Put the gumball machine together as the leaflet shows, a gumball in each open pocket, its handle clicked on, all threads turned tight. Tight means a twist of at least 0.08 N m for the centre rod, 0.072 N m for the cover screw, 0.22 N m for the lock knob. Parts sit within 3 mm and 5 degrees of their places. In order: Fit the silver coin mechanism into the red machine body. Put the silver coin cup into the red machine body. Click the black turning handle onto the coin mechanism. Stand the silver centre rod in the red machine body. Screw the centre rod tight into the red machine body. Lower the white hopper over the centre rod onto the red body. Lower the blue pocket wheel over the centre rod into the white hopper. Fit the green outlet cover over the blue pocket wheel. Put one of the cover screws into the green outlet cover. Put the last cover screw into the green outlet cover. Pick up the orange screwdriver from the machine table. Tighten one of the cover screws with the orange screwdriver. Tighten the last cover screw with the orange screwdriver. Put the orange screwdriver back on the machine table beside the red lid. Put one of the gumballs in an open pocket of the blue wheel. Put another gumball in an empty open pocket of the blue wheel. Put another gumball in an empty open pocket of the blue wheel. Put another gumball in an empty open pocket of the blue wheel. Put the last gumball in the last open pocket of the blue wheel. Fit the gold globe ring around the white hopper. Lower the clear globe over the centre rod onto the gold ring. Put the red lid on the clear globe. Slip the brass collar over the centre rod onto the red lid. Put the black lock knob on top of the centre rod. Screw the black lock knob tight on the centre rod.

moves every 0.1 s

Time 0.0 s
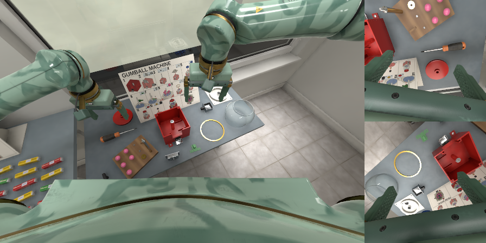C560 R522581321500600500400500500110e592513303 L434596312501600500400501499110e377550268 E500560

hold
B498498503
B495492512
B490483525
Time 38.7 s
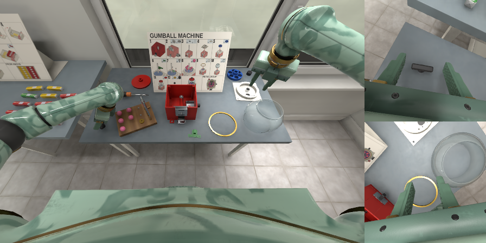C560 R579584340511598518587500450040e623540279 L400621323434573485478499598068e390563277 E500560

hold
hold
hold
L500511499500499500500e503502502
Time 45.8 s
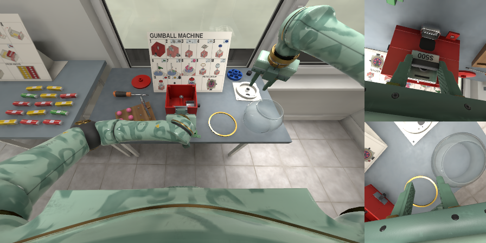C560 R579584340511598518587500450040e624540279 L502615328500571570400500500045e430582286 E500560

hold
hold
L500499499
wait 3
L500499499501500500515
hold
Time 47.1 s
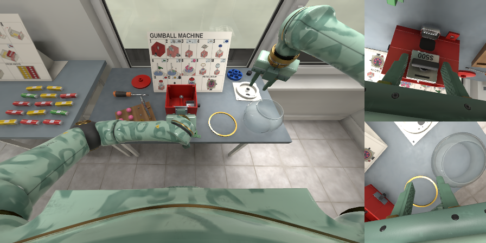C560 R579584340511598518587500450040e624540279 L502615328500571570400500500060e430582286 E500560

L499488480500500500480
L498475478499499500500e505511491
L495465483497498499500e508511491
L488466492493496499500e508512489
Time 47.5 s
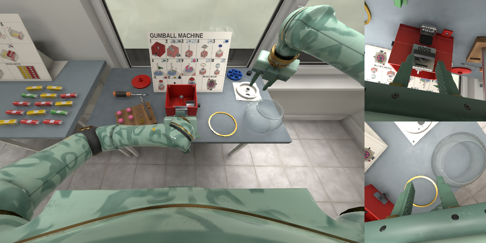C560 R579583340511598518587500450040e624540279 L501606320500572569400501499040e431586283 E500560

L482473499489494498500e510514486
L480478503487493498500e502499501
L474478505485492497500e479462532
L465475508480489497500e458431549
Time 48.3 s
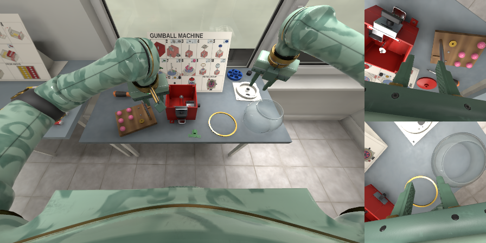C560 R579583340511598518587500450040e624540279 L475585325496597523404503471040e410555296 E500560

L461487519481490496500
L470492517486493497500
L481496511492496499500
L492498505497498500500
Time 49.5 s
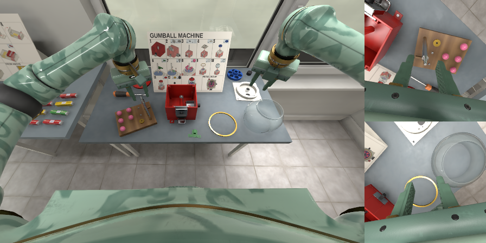C560 R579583340511598518587500450040e624540279 L462589331500600500409500459040e403553293 E500560

L500520499e502521493
L500519499
L500517499
L500513499
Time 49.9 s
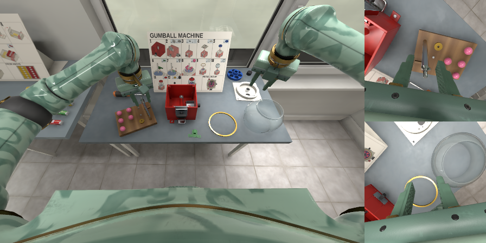C560 R579583340511598518587500450040e624540279 L462597331500600500409500459040e404560291 E500560

L500506500
hold
hold
L500499499500500500460
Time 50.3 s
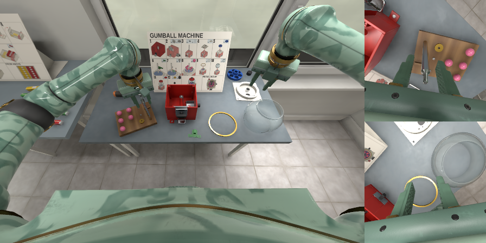C560 R579583340511598518587500450040e624540279 L462599331501600500409501459040e405561290 E500560

hold
hold
hold
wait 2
L500489500
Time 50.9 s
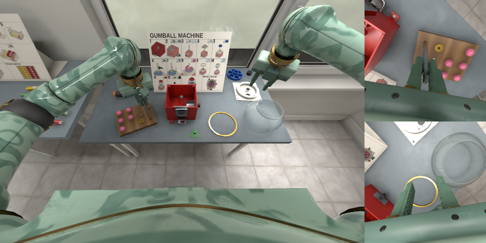C560 R579583340511598518587500450040e624540279 L462598331501600500409501459012e404561290 E500560

L500477500
L503468502
L507464504500498500500e505473513
L517462510500494500500
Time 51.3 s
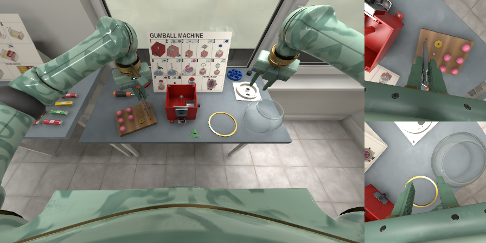C560 R579583340511598518587500450040e624540279 L464587332501600500409501458012e405552294 E500560

L526461516500491500500e523460522
L535463520500490500500
L539469521501489500500
L543479522501489500500
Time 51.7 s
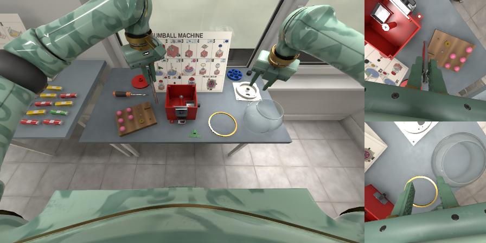C560 R579583340511598518587500450040e624540279 L477572340500600499416500446012e417536303 E500560

L546488522501489500500
L548498522501489500500e554495510
L546505520501489500500e553502505
L537508516501491500500
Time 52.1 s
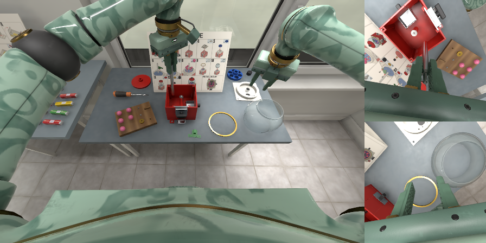C560 R579583340511598518587500450040e624540279 L493570348499600499424499435012e439532307 E500560

L526506511502494499500
L513504505
hold
L500501500500500500500
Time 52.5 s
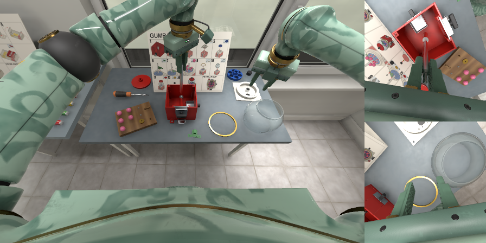C560 R579584340511598518587500450040e623540279 L503572352500600500429500429012e447533307 E500560

hold
hold
hold
L499501499
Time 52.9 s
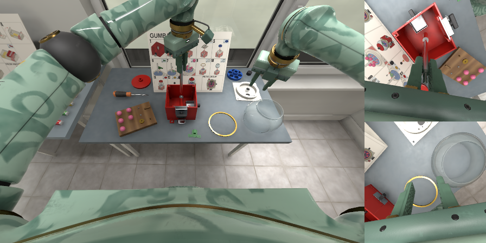C560 R579584340511598518587500450040e623540279 L503572352500600500430500429012e448533307 E500560

L500504498
L500505498500500499500
L500505498
L500505499
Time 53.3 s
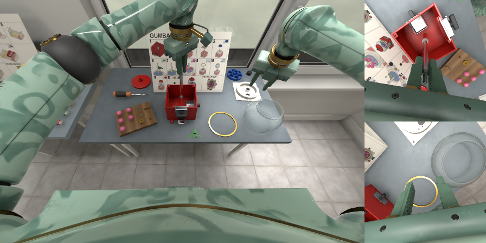C560 R579584340511598518587500450040e623540279 L503574351501600500430500429012e447535307 E500560

L500505499
L500505499
L500505499
L500506499
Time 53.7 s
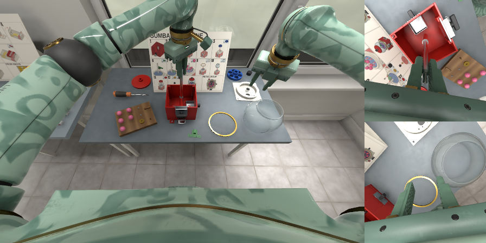C560 R579584340511598518587500450040e624540279 L503577351501600500430500429012e446536307 E500560

L500505500
L500499499
hold
L501499500
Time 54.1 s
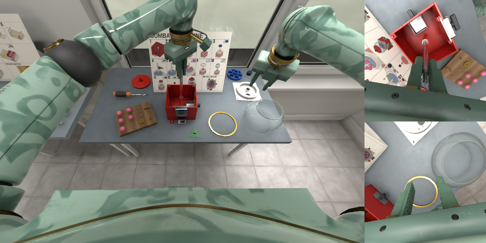C560 R579584340511598518587500450040e624540279 L502577351501600500430500429012e446536307 E500560

hold
hold
hold
L501500499500522500500
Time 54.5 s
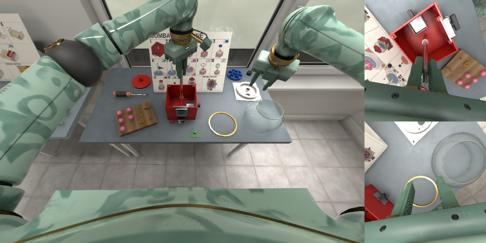C560 R579584340511598518587500450040e624540279 L503577351501600500430500429012e447536307 E500560

L501500499500544500500
L501500499500553500500
L501500499500555500500e506513498
L501500500500554500500
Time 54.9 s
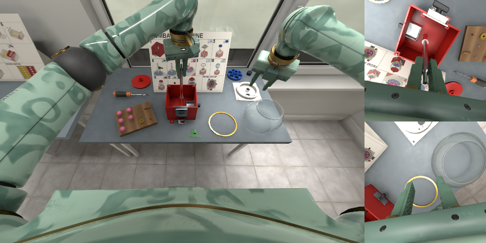C560 R579584340511598518587500450040e624540279 L502578351501600500401501489012e448540307 E500560

L501500500500555500500
L501500500500555500500
L501500500500555500500
L501500500500555500500
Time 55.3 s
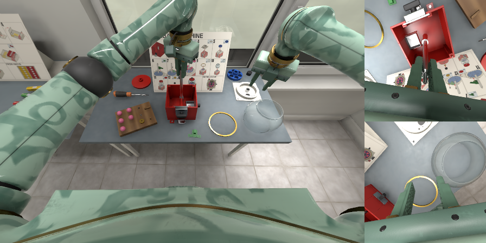C560 R579584340511598518587500450040e624540279 L502578351501600500422501562012e450545306 E500560

L501500500500555501500e502501500
L501500500500555501500e500497501
L501500500500555501500
L501500500500555500500e502499501
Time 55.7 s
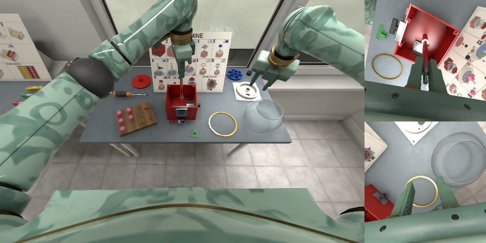C560 R579584340511598518587500450040e624540279 L502578352501600500488500599012e450545306 E500560

L502500500500555500500
L502500500500555500500e502499500
L502500500500555501500e501498500
L502500500500555500500
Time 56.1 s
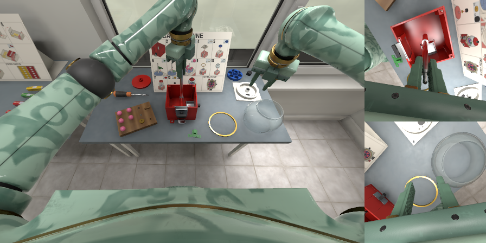C560 R579584340511598518587500450040e624540279 L502578352501600500553500585012e450545306 E500560

L502500500500556500500e501499500
L502500500500556500500
L502500500500555500500e501499500
L502500500500555500500e500499501
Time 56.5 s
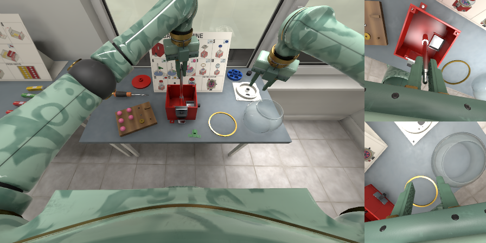C560 R579584340511598518587500450040e624540279 L502578352501600500599499513012e451545306 E500560

L502500500500555500500
L502500499500555500500e501499500
L502500499500554500500
L502500499500555500500e501499500
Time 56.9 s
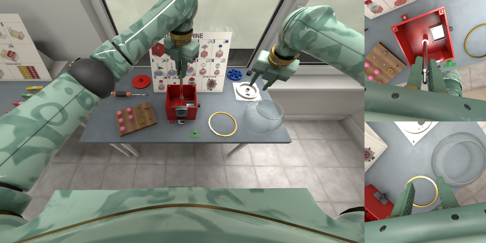C560 R579584340511598518587500450040e624540279 L503578352501600500580499440012e451545306 E500560

L502500499500555500500
L502500499500555500500
L502500499500552500512
L502500499500538500500
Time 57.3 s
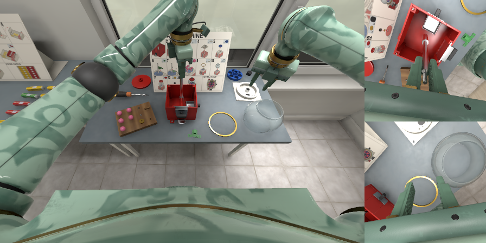C560 R579584340511598518587500450040e624540279 L503578352501600500523500403013e452547305 E500560

L501500500500522501500
L499499500500509500500
hold
hold
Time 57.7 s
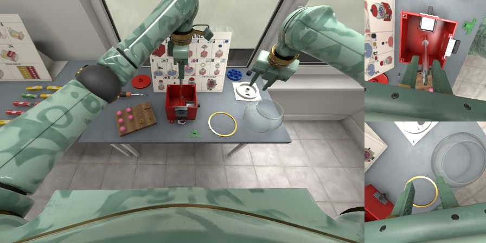C560 R579584340511598518587500450040e623540279 L503578352501600500495500400024e453548305 E500560

hold
hold
hold
L500499499
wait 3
L500499499500479500500
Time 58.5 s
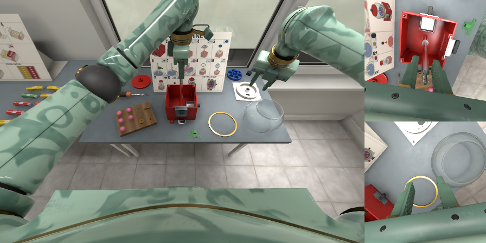C560 R579584340511598518587500450040e624540279 L503578352501600500497500400024e453548305 E500560

L500500499500457500500
L499500500500446500500
L499499500500446500500
L499499500500446500500
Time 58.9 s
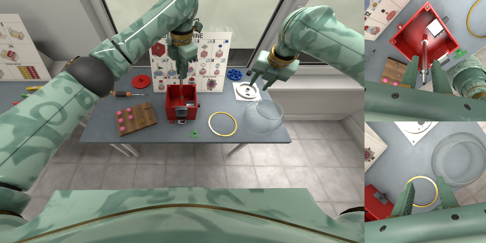C560 R579584340511598518587500450040e624540279 L503578352501600500567499426024e450544306 E500560

L500499499500446500500
L499499499500446500500
L499500499500446500500
L499499500501446500500
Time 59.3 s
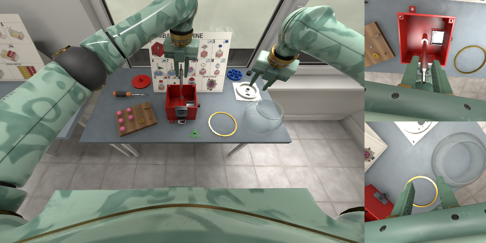C560 R579584340511598518587500450040e624540279 L503578352501600500599499484024e448539307 E500560

L499499500501446500500
L499499499500446500500
L500500499500446500500
L500500499500446500500
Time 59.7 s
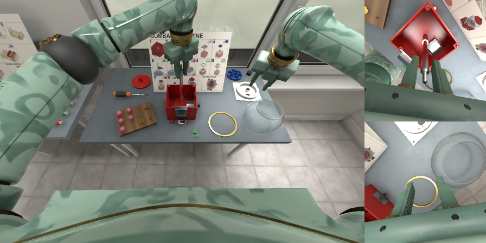C560 R579584340511598518587500450040e624540279 L503578352501600500575499566024e446535307 E500560

L500499499500446500500
L499499499500446500500
L499499499500446500500
L499499499500446500500
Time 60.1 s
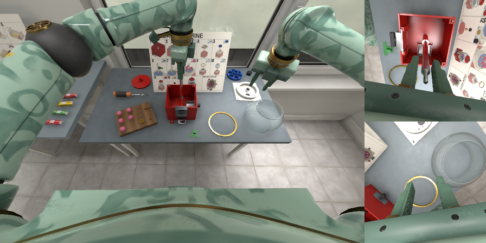C560 R579584340511598518587500450040e624540279 L502578351500600500507500600024e445529307 E500560

L500500499500446500500
L500499499500445500500
L500500499500445500500
L500499499501446500500
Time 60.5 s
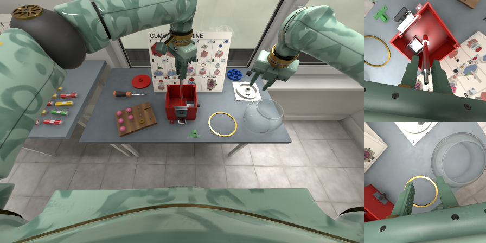C560 R579584340511598518587500450040e623540279 L502578351500600500442501581024e445525307 E500560

L500499499501446500500
L500499499500446500500
L500499499500446500500
L500500499500446500500
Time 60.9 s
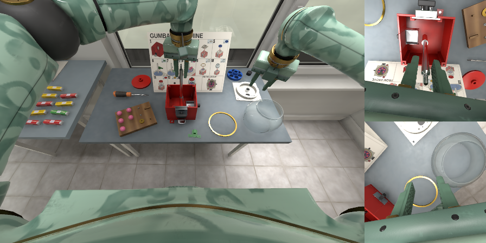C560 R579584340511598518587500450040e623540279 L503578351500600500400500507024e446519307 E500560

L500500499500446500500
L500499500501446500500
L500499499501449500476
L500499499500463500500
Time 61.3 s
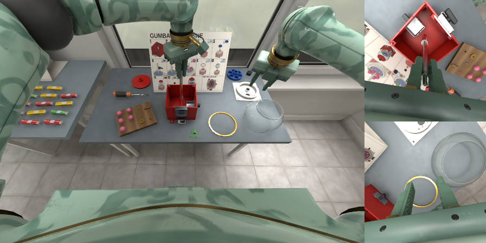C560 R579584340511598518587500450040e623540279 L503578351501600500417500444013e447515306 E500560

L500499500500479500500
L499499499500491500500
hold
hold
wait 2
